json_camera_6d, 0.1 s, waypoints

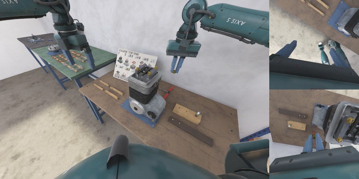R 188 -93 422, 1 73 68, -98 -14 16, 11. L -244 -118 416, 0 73 68, 94 24 -25, 110. Base. Head -7 43. Camera 583, 0 -73 -68
{"right": {"position": [0.188, -0.093, 0.422], "rotation": [-0.211, 0.670, -0.712, -0.977, -0.139, 0.159], "gripper": 0.011}, "left": {"position": [-0.244, -0.118, 0.416], "rotation": [0.343, -0.642, 0.686, 0.939, 0.235, -0.250], "gripper": 0.110}, "base": [0.000, 0.000, 0.000], "head": [-0.127, 0.749]}

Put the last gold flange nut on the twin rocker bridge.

{"right": {"position": [0.140, -0.140, 0.428], "rotation": [0.102, 0.681, -0.725, -0.995, 0.074, -0.070], "gripper": 0.006}, "left": {"position": [-0.244, -0.118, 0.416], "rotation": [0.356, -0.641, 0.679, 0.934, 0.242, -0.262], "gripper": 0.110}, "base": [0.000, 0.000, 0.000], "head": [-0.124, 0.749]}
